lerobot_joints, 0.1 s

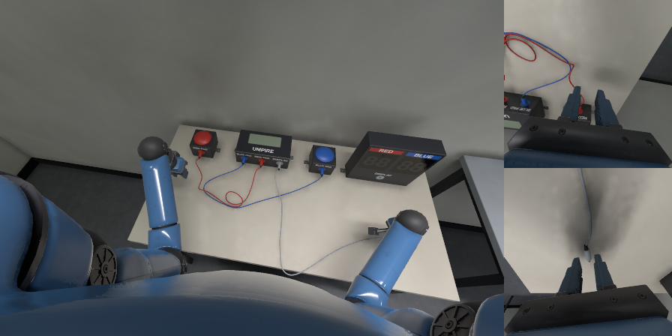R joints 33 -3 98 -12 -81 39, 386 -471 41, 10 -31 -95, 95 31 0, 25. L joints 22 3 112 5 -103 -21, 463 349 143, 21 0 -98, 1 100 0, 28. Torso joints 759. Base. Camera 97 12 869, 51 9 -85, 17 -99 0
{"right_j1.pos": 33.3, "right_j2.pos": -2.7, "right_j3.pos": 98.2, "right_j4.pos": -12.0, "right_j5.pos": -80.8, "right_j6.pos": 38.9, "right_grip.pos": 27, "left_j1.pos": 21.8, "left_j2.pos": 3.1, "left_j3.pos": 111.6, "left_j4.pos": 4.9, "left_j5.pos": -103.2, "left_j6.pos": -20.6, "left_grip.pos": 30, "t1.pos": 758.6, "forward.pos": 0.0, "left.pos": 0.0, "turn_left.pos": 0.0}

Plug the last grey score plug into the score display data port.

{"right_j1.pos": 33.5, "right_j2.pos": -2.7, "right_j3.pos": 94.7, "right_j4.pos": -11.7, "right_j5.pos": -77.2, "right_j6.pos": 38.3, "right_grip.pos": 27, "left_j1.pos": 21.9, "left_j2.pos": 3.1, "left_j3.pos": 111.6, "left_j4.pos": 4.9, "left_j5.pos": -103.2, "left_j6.pos": -20.6, "left_grip.pos": 30, "t1.pos": 758.6, "forward.pos": -0.1, "left.pos": 0.0, "turn_left.pos": 0.0}
